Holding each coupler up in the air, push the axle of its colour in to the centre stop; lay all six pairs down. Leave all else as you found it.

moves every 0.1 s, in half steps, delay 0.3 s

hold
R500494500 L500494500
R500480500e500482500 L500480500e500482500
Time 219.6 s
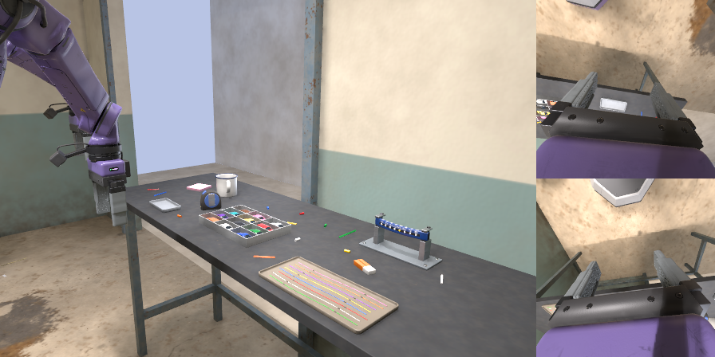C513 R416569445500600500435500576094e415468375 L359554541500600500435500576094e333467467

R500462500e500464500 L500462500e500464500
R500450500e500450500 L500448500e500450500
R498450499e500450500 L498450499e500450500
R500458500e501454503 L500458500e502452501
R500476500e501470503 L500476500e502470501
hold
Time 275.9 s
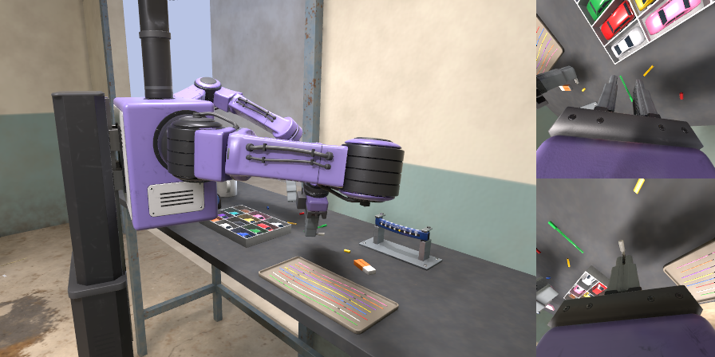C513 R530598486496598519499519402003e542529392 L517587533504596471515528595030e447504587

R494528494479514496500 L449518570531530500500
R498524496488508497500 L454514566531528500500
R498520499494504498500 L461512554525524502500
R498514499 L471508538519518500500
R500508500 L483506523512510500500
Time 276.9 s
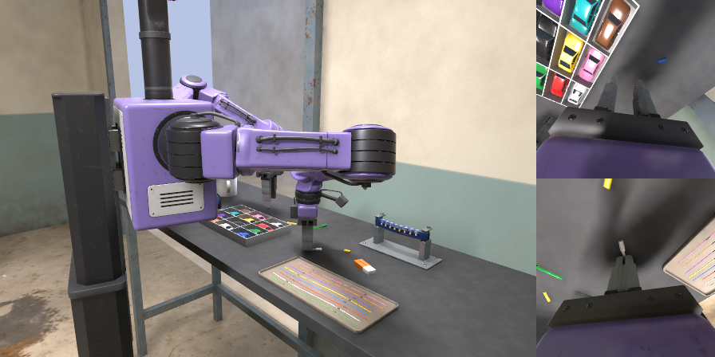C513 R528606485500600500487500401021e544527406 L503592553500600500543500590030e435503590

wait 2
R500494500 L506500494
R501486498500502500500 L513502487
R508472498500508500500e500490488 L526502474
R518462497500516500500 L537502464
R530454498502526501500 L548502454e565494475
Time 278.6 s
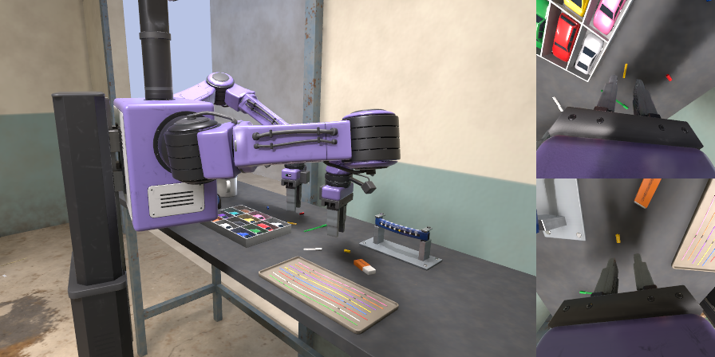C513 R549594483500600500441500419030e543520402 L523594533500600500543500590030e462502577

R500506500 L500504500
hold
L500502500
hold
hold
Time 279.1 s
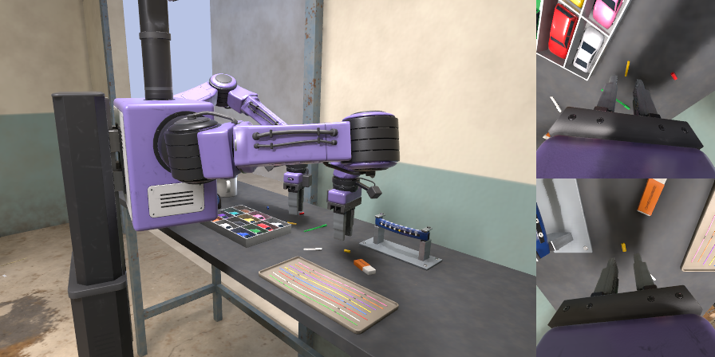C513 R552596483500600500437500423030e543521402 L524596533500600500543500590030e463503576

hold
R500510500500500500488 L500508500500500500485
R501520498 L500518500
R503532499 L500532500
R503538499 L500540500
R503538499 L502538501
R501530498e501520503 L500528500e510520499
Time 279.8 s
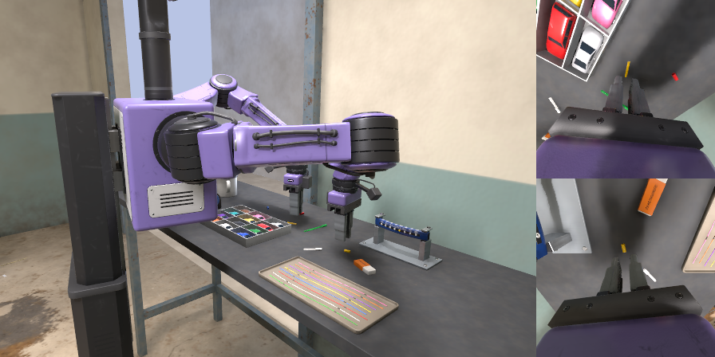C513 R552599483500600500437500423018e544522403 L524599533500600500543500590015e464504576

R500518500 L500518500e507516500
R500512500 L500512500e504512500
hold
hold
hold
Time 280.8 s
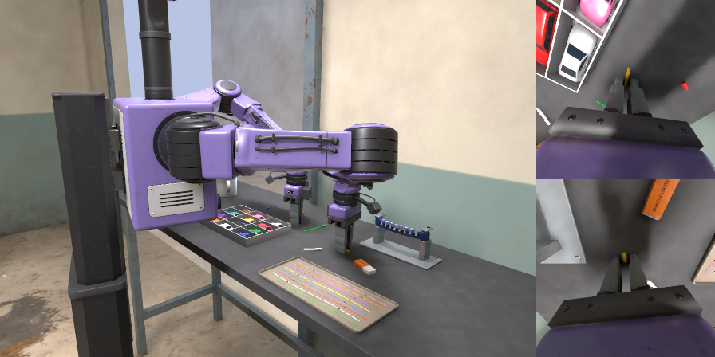C513 R552606483500600500437500423018e544526403 L524606533500600500543500590003e466508576

hold
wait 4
R500494500 L500496500
R499486502501500498500 L501488498
R497476505504496498500 L505478496497498501500
R491470511509492496500 L508470491492494502500
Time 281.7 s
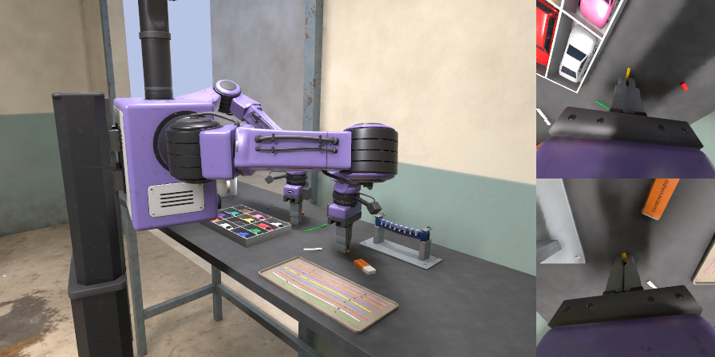C513 R552606483500600500437500423006e544526403 L524606533500600500543500590003e466508576

R484464518516486494500 L516466482483490504500
R478462524523480491500 L522464476478486505500
R472462530528476489500e495508464 L528464470472484506500
R470466533530474490500e494514461 L530464467468482506500
R467470534531472491500 L534466465465482506500
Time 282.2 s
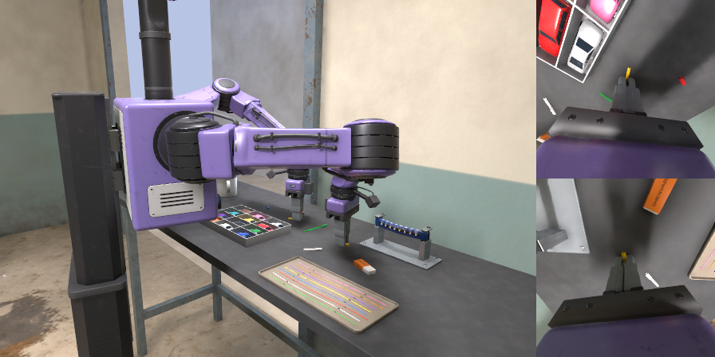C513 R550600485503600507442508419006e543523400 L526600531499600493539507592003e465506576

R466472535532472490500 L537470464465482506500
R462474538532472490500 L538474462467482507500e510530499
R461476539531474489500 L539474461467482507500e514534497
R462476538531474489500 L539476461467482507500
R462476538532474490500 L541474462466482505500
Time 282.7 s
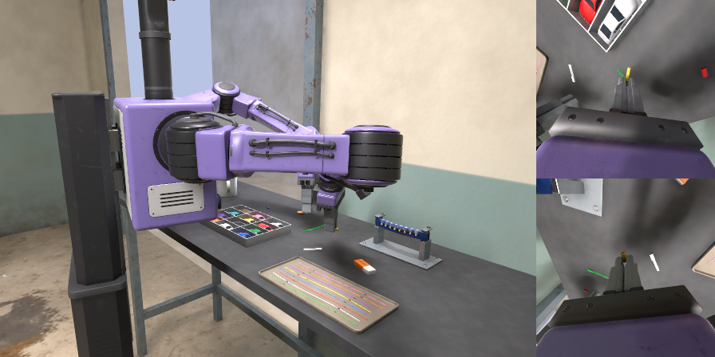C513 R543593493507595532461532413006e542526392 L534593523496595468525532592003e467511577

R460474536532472490500 L539474461468482506500
R461472535532472490500 L540470464468482506500
R464470534531474489500 L534470465468482506500
R471472531528476489500 L528472470471484505500
R483480527521482492500 L513480475478488505500
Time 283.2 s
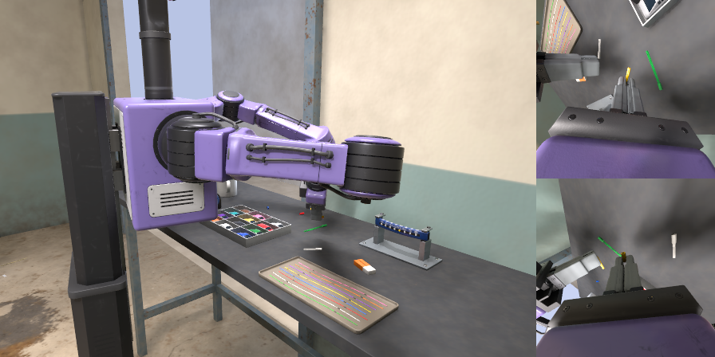C513 R533586503504582557486557419006e541530388 L544586513497582443508557581003e470517575

R494486520517486496500e496516491 L502488482485492502500
R505494510 L493494489
R510498506506496499500 L490498494496498500500
R511500502 L490500496
L493502500
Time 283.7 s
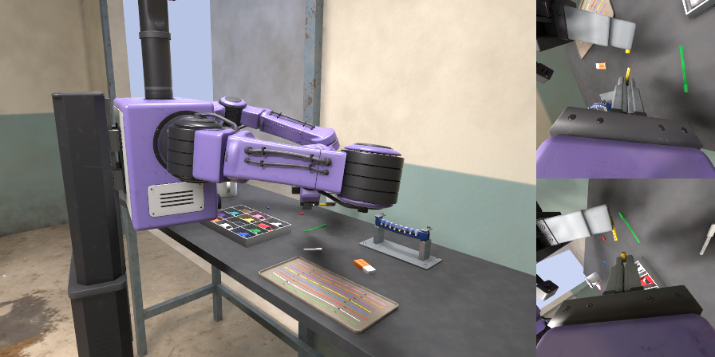C513 R529582508500572570500570428006e540533387 L547582508501572430500570572003e470521575

hold
hold
hold
L496498502
L493498503
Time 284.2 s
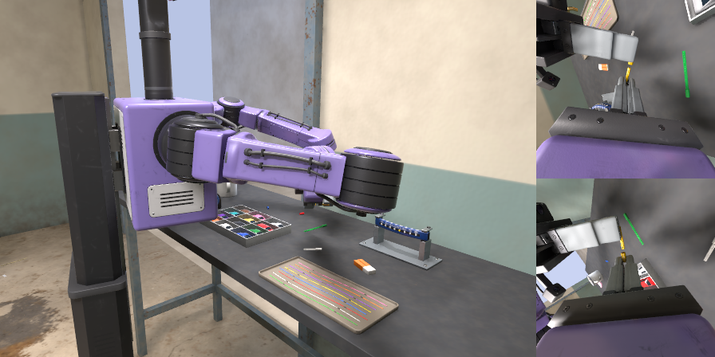C513 R531582508500570571501571430006e540533387 L545582508501571429500571571003e469521576

L492498505
L492500502
L493500500
L493500500
L491500499
L488500500
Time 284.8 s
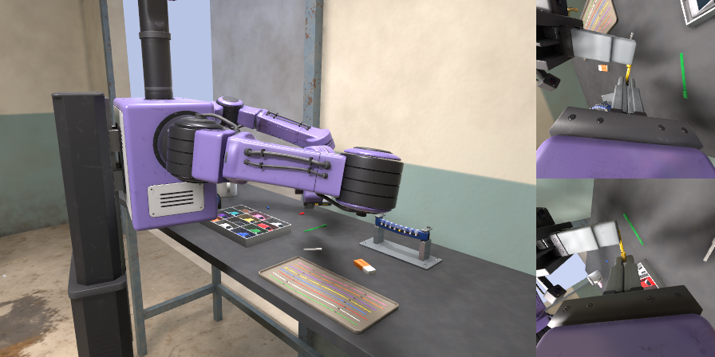C513 R531582508500571571501571429006e540533387 L544582508501571429500571571003e468520577

L484500499
L481500500e489504510
L477500499
L477500499501502503500
L481500500
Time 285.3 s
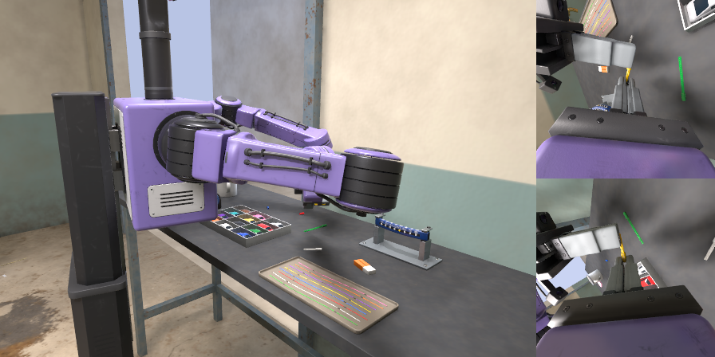C513 R530582508499570571501571430006e540533387 L542581508502571429499571571003e466520579

hold
L497502498
L508502498
L511502498
L506500499
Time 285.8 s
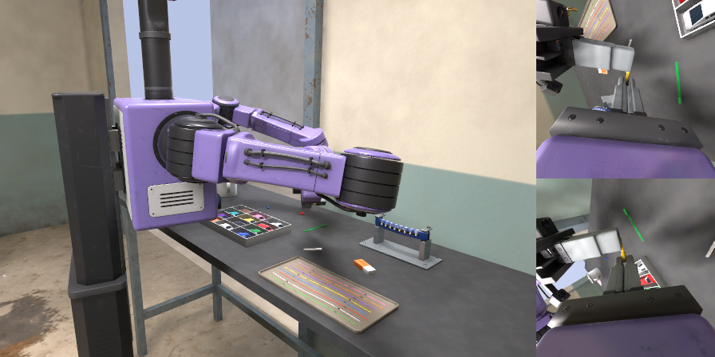C513 R529582509498570571501571430006e540533387 L540581508503571430499570571003e464520580

hold
hold
L497500501500500500527
hold
hold
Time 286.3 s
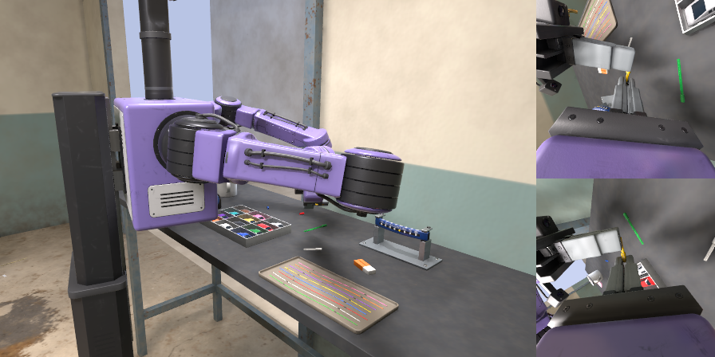C513 R531582508499570571501571430006e540533387 L541582508501571430499570571003e466520579

hold
L500498500
R497500501 L501494506
R496500500 L502488515
R494504498496498500500 L495482535506500502500
R495508497492496497500 L485478554513500501500
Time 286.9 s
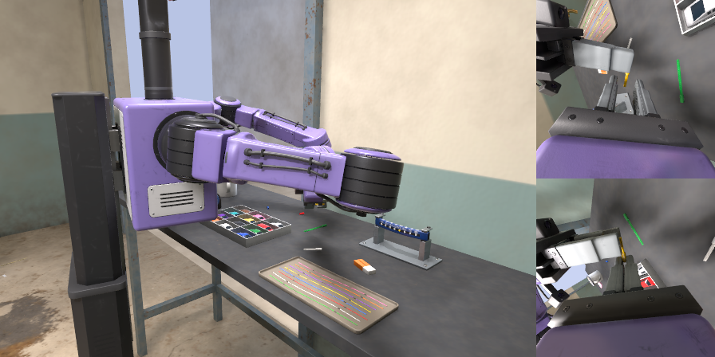C513 R531582508500571571501571429006e540533387 L541581508501571430499570571030e466520579

R502516494483492497500 L465484575525498502500e458464525
R506522490477488495500 L450490591535498501500e443456530
R516528486469484492500 L437498600541498502500e436456530
R521532485465482492500 L431500605544498502500
R525534483463480491500 L428502606546498503500
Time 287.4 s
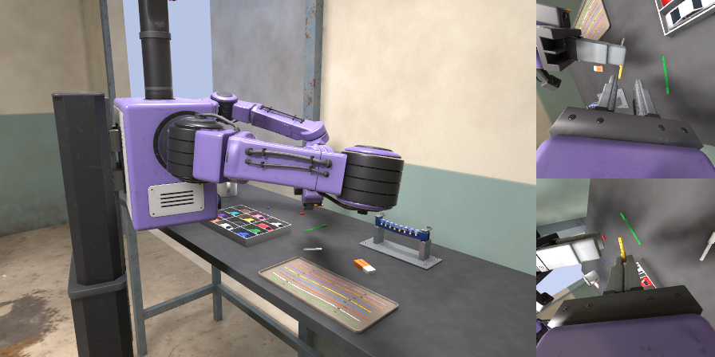C513 R531584508498575566504566425006e541531389 L538578519501578437498563578030e459514583

R525534483463480491500 L428502606546498503500
R524532480463480491500 L428500606544498504500e433470517
R524532480463482491500e507490549 L430500607544498504500e431480516
R526532481462482493500 L432500604543498503500e435486513
R525532483463482491500 L439500594541498502500e440488509
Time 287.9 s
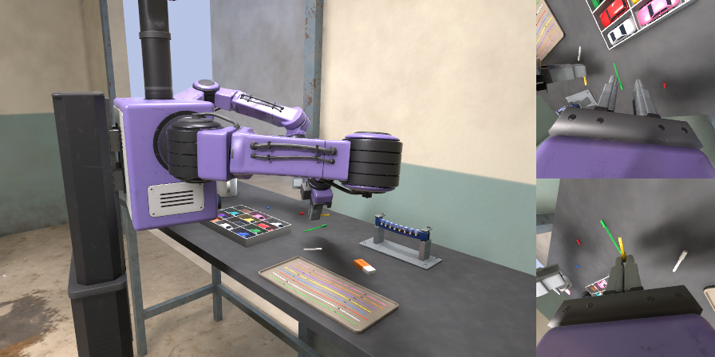C513 R536592504496590543520543412006e543527399 L522578543502594467496533594030e442504588

R527530484465482492500 L452498572531498503500e455494507
R525530483465482492500 L466498550522498502500e472500503
R522530483469484492500 L482498524512500503500
R517530487475486494500 L494500510
R513526491486492496500
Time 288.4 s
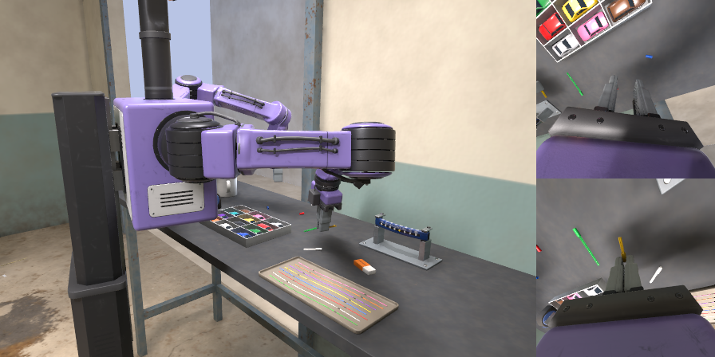C513 R541599500497599515535515408006e544525411 L508578564501600496493504600030e430503591

R506522494492496497500 L500500500
R502516497
R498510499
R500506500
R500502500500500500524
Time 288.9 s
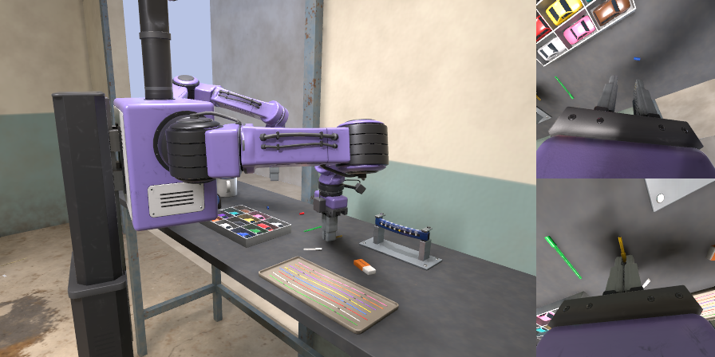C513 R545605497501600500543500410006e544526417 L507578566500600500494500600030e429503591

hold
hold
hold
hold
hold
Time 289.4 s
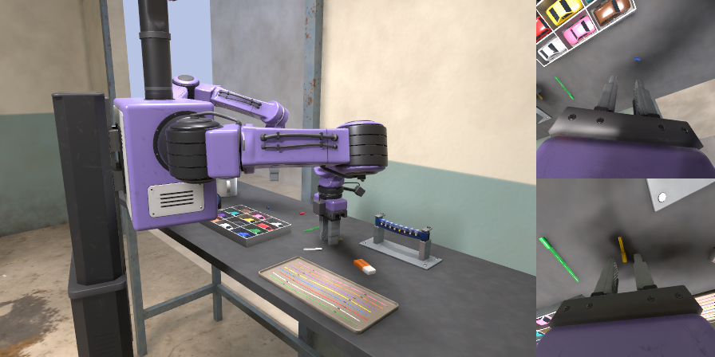C513 R545606497501600500543499410030e544526417 L507578566500600500494500600030e429503591

R500494500
R501488498
R502474489500498500500
R506462475500494500500
R512452455500490500500e502480449
R518452434500486500500e499482426
R523460415499484502500e495488407
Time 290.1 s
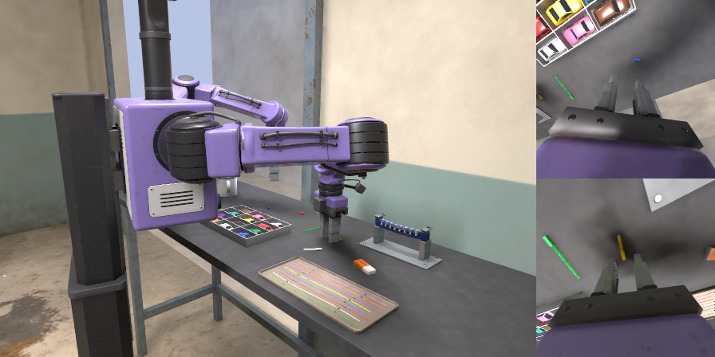C513 R546601495501600500545499411030e544523415 L507578566500600500494500600030e429503591

R526470403499482502500e489494401
R527480401499482502500
R524486409500484500500
R519490429500488500500
R514490452499492502500
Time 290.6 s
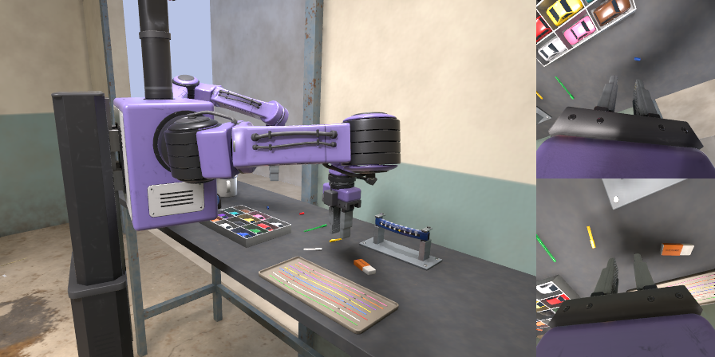C513 R551593475500600500556500417030e542521395 L507578566500600500494500600030e429502591

R508494477
R504498490497498501500
hold
hold
hold
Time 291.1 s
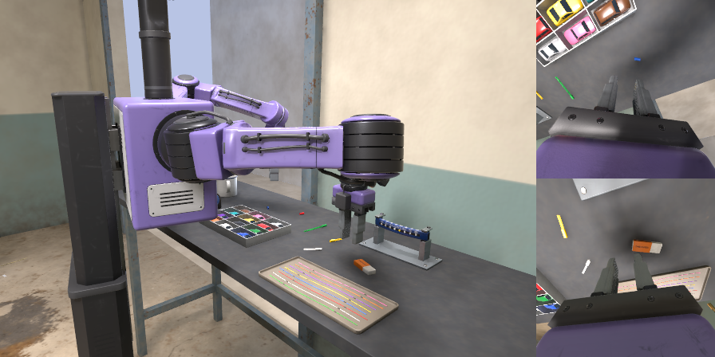C513 R553591467500600500560500420030e539520385 L507578566500600500494500600030e429502591

B500500506
B500500516
B500500529
R498500503 L498500503 B500500540
B500500550
R498500503 L496500502 B500500559
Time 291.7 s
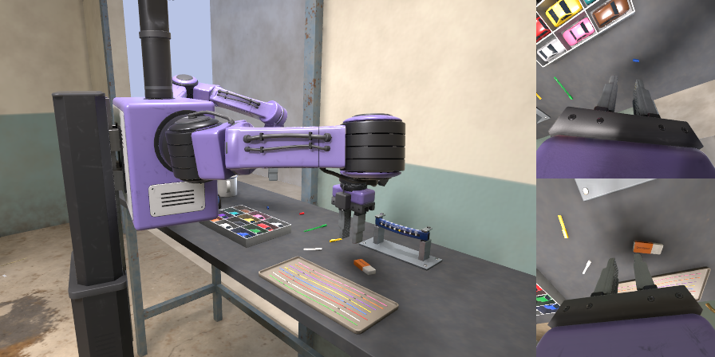C513 R553592471500600500563500423030e543520390 L502578569499600500490500599030e424502591

B500500567
B500500573
R499498502 L497500501500498500500 B500500577
B500500580
B500500581
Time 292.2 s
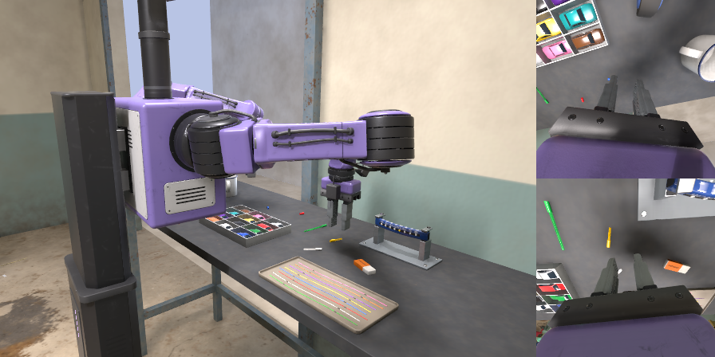C513 R548592495500600500577500436030e555520417 L479578581500600500471500596030e395503586

B500500581
B500500578
B500500574
B500500568
R501500498 B501500560
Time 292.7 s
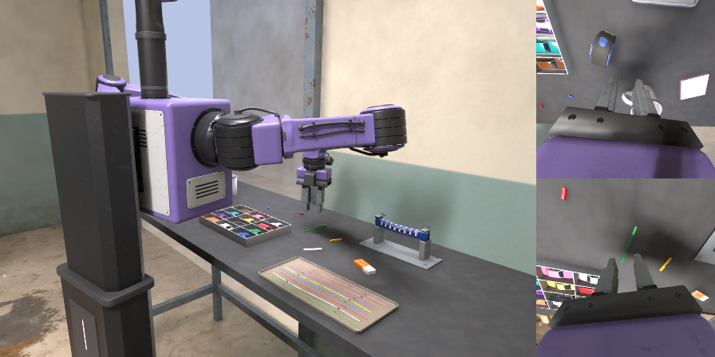C513 R532591528500600500592500461030e562520455 L442578590500600499443500582030e359503570

L503500499 B501500551
B500500541
B500500531
R502500497 L501498498 B500500519
L503498499
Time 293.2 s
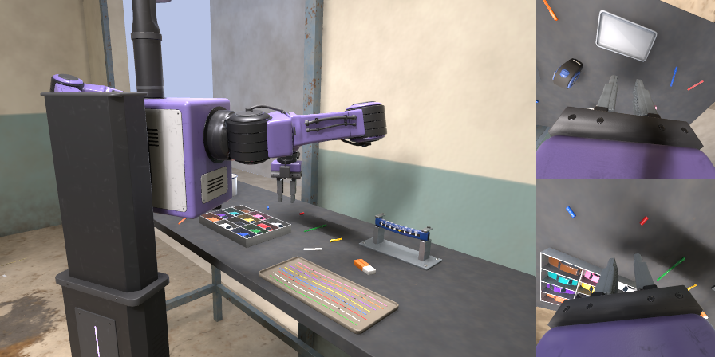C513 R514591549501600500599499483030e560520483 L412578590500600499427500568030e338502553

R504500498 L504498500500502500500
hold
hold
hold
L499500502
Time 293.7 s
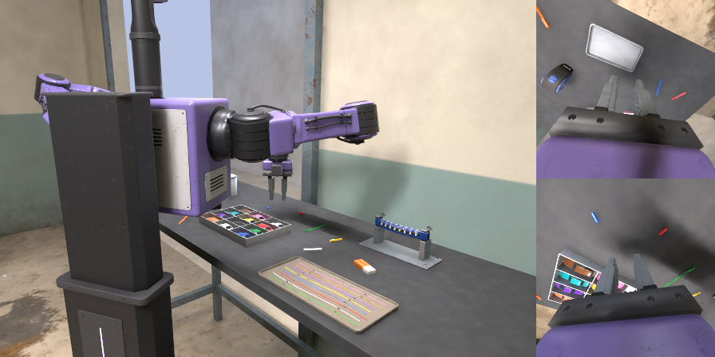C513 R510592553500600500599500488030e559520487 L407578589500600499424500565030e335502550

R496500507500498500500 L495504508
R493502515500494500500 L489512521500498500500
R486502529500488500500 L478524543500494500500
R479504541500482500500 L467534564500492500500
R472504551500478500500 L459542580500490500500
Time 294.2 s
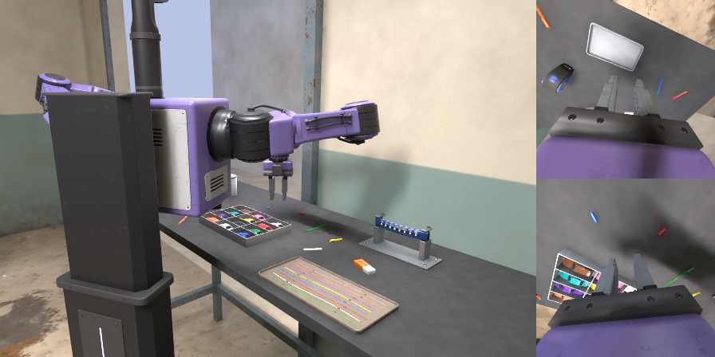C513 R510591553500600500599500488030e558520488 L406578590500600499424500565030e335503551

R471506557500478500500 L453546586500490500500
R473506554502478501500 L453548586503488499500
R478510545502482501500 L455546583503490499500e516530520
R484512530502486501500 L464544567503492499500
R490514520 L475538551502494501500
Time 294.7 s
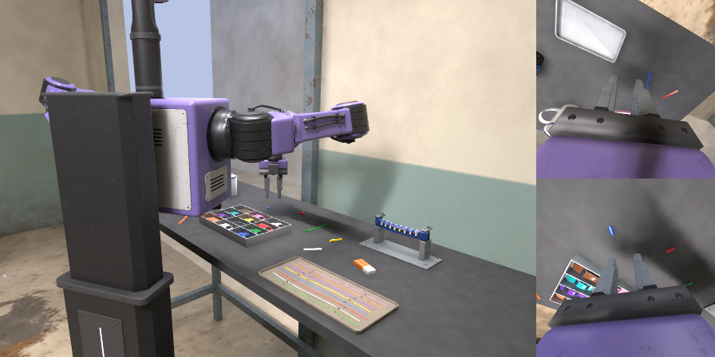C513 R505593564501600499600500503030e552521498 L398586605500600499420501560030e338507554

R496514510500496500500 L486528529
R501512503 L494518513
R501508498 L499510502
L500506500
hold
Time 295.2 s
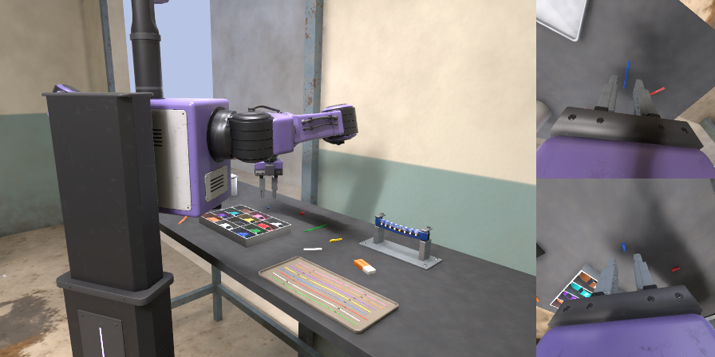C513 R502596570500600499599500511030e549523502 L391595618500600499417500555030e341511558

R500500500
hold
hold
R500510500502500501488 L501508498501498498485
R498520499502502501500 L501520498
R498534499e499522502 L500534500e502506501
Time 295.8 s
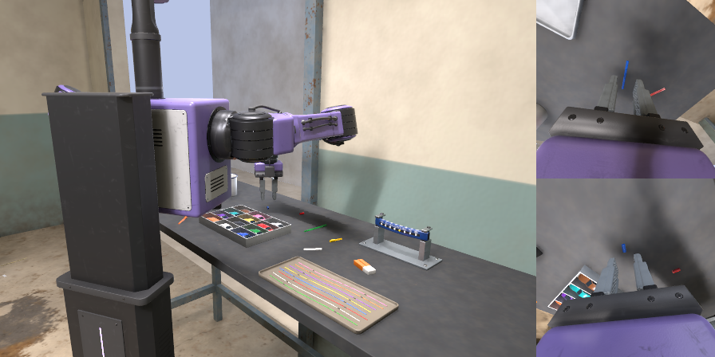C513 R502596570500600500599500512030e549523502 L391596618500600500417500555030e341511558

R497538501500504500500e495526504 L502538501500498500500e507514507
R499538502 L500538500e506516506
R499530502 L500530500e504516505
R500520500 L500520500
R498512499 L502510501
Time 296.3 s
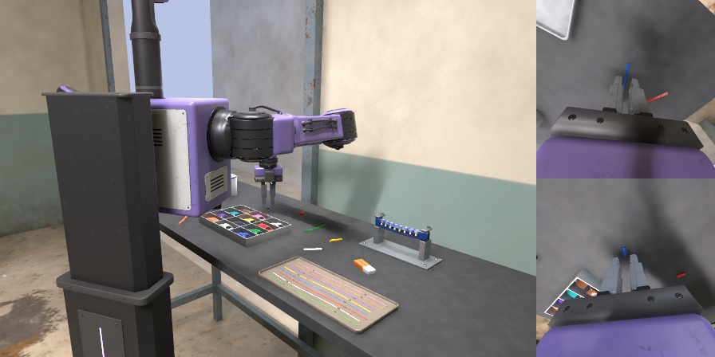C513 R502602570500600500600500510018e548528503 L392602618500600500416500554015e342514559

hold
hold
L501500498
R500500500500500500482 L501500498500500500485
hold
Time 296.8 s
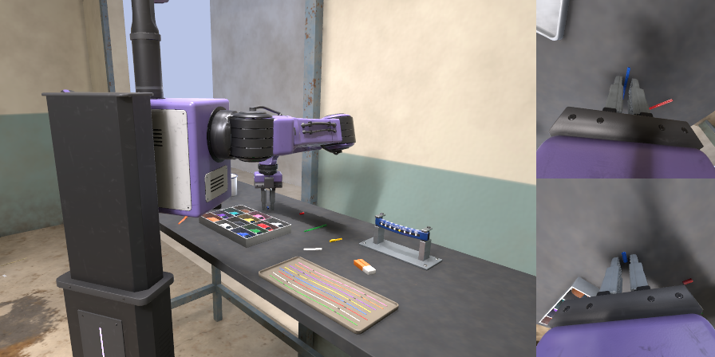C513 R502606570500600500600500510018e548529503 L392606618500600500416500554015e343515560

hold
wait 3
R500496500 L498494499
R500490500 L500484500
R498482499502502501500 L500462500498500496500
R497474498502504504500 L501440498495500492500
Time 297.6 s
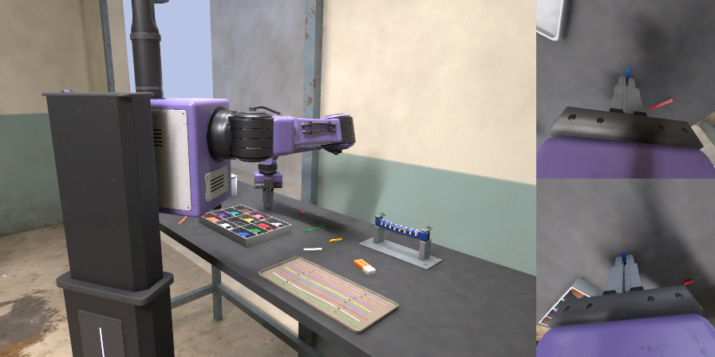C513 R502606570500600500600500510006e548529503 L392606618500600500416500554003e343515559

R491470499502508511500 L504412498493500489500
R488468500502512515500 L508398495490500486500e480476483
R484468499503516521500 L524398492487500483500e490478489
R481470500505518522500 L545414486486500481500e502482497
R481470500506518525500 L575442479486500481500e519486507
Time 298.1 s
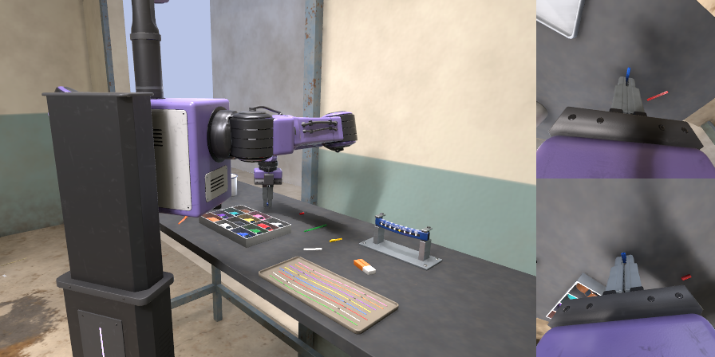C513 R500600570494600502600505505006e550527501 L392591618507600497416507554003e339511556

R478470501506518525500 L601464471487500483500e533488516
R479470499506520525500 L618484466488500481500e543492522
R480470502506520525500 L627490464488500478500e548500525
R480470502506518525500 L628494465487498480500e551504525
R480468502506518525500 L628494465487498480500e555508525
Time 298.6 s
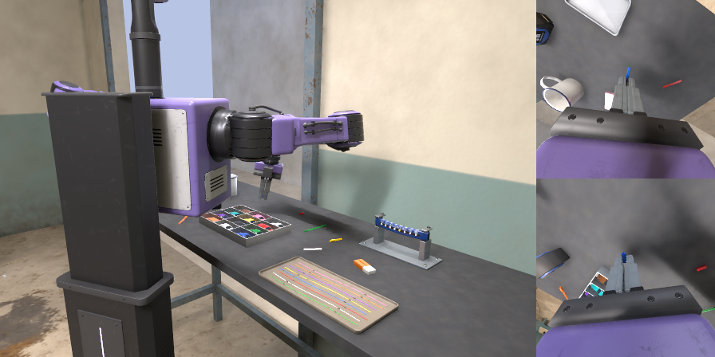C513 R496594570479597507597522493006e554527496 L407578614519597488418523552003e344507558

R481468500506518525500 L628492465488498478500e558506525
R481468500506520525500 L629492463488500478500e559512523
R481468500506520525500 L629492463488500478500e560516521
R480468502506520525500 L629494463489500479500e565518520
R480468502506518525500 L628492465489498479500e568516517
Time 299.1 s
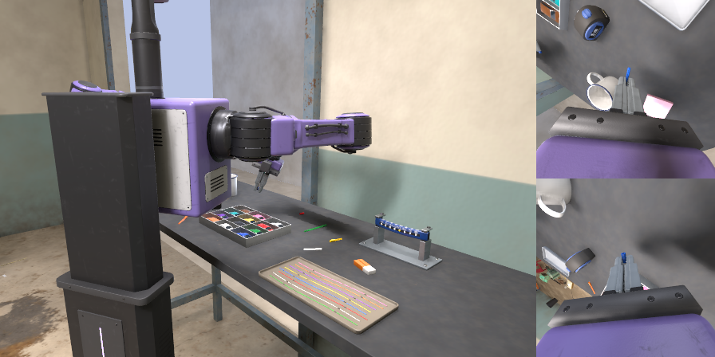C513 R491586570460590517588543478006e558527490 L439576605536591477423542548003e357508564

R480468502506518525500 L628492465488498478500e573520515
R480466502506518525500 L628492465487498480500e574526511
R483468501506518525500 L628492465487498480500e576530508
R485470505505518522500 L624492465489498479500e575530505
R490474508504516519500 L612494464491498480500e568526501
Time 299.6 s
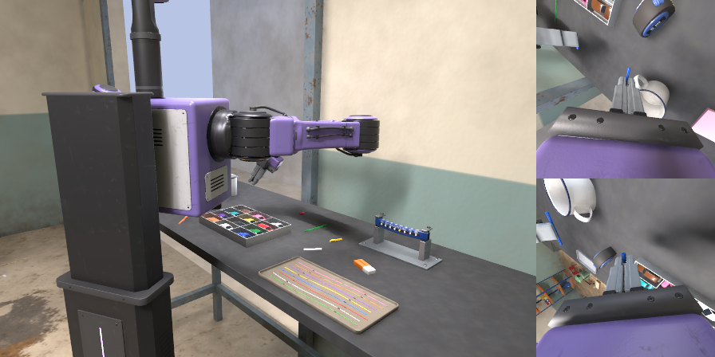C513 R486579570447580528574560468006e560529484 L469575596549581469431558543003e374513568

R494482513505512515500 L588496466494498484500e550522499
R499490516504506509500 L560498469495498490500
R502498515 L528500478497500493500
R502500511 L508500484498500496500
R503500507 L496502491
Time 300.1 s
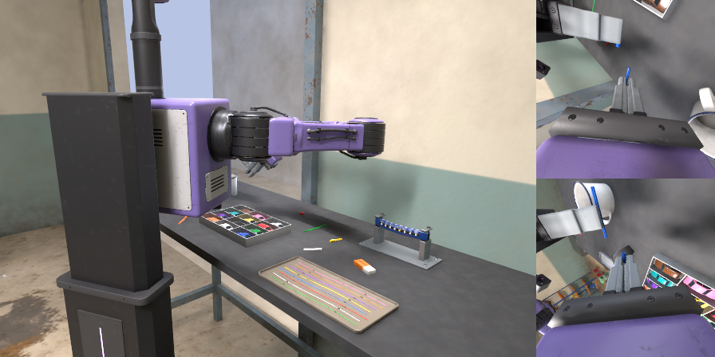C513 R485574572440571537561570463006e562530481 L492573588559572463439569538003e388518568

R502500504 L497500493
hold
hold
hold
L499500497
